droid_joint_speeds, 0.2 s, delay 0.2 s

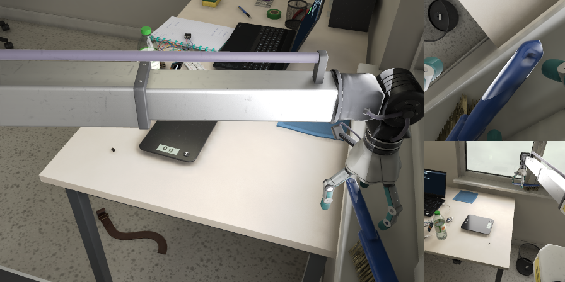R joints -17 270 263 0 -91 -4, 978 284 921, -1 -1 -100, 93 36 -1, 106, tips 0 -64 147, 52 30 147, -52 30 147. Torso joints 687. Camera 865 -307 1544, -22 72 -66, 95 30 1

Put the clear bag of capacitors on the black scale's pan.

[-0.16, 0.008, 0.008, 0.00, 0.00, 0.16, 0.25, 0.000, 0.000, 0.000, 0.000, 0.000, 0.000, 0.000, 0.000, 0.000, 0.000]
